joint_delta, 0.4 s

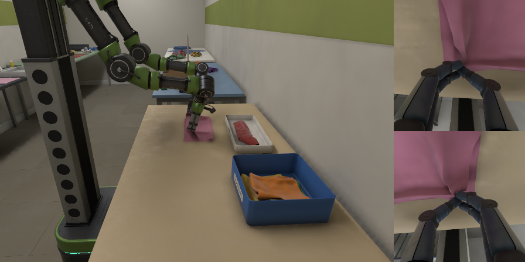R joints -3 21 61 41 -94 98, 523 -122 57, -29 0 -96, -2 -100 0, 0, tips 0 -6 145, 12 3 146, -12 5 146. L joints -5 23 58 41 -93 99, 526 108 56, -29 0 -96, 1 -100 0, 0, tips 0 6 144, 12 -3 146, -12 -4 146. Torso joints 732. Base. Camera 497 -1219 524, 4 91 -40, 100 -5 0

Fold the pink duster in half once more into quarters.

R499484485499534472500t500528482i500480489m500479489 L498481493498534473501t500473484i500520489m500521489 B500500500
